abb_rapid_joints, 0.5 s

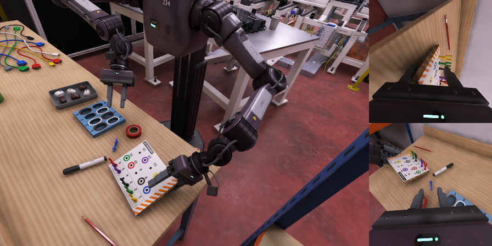R joints 92 21 -102 116 -45 -40 -49, 465 112 959, 57 48 -67, 65 -76 0, 34. L joints -9 61 8 89 -48 9 -46, 541 421 864, 67 -43 -61, 51 -32 80, 71. Torso joints 710. Camera 742 621 1410, -59 -42 -69, -65 75 10
T_ROB_R: MoveAbsJ [92.2,20.6,-101.9,116.1,-44.8,-40.0,-49.2], vmax, fine, tool0;
T_ROB_R: g_MoveTo 34.2;
T_ROB_L: MoveAbsJ [-9.5,61.4,8.2,89.1,-47.9,8.9,-45.6], vmax, fine, tool0;
T_ROB_L: g_MoveTo 70.6;
Set_torso [709.5];

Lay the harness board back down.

T_ROB_R: MoveAbsJ [92.3,20.6,-101.8,116.2,-45.0,-40.0,-49.0], vmax, fine, tool0;
T_ROB_L: MoveAbsJ [-20.7,60.9,18.9,94.2,-49.6,8.5,-45.9], vmax, fine, tool0;
T_ROB_L: g_MoveTo 70.4;
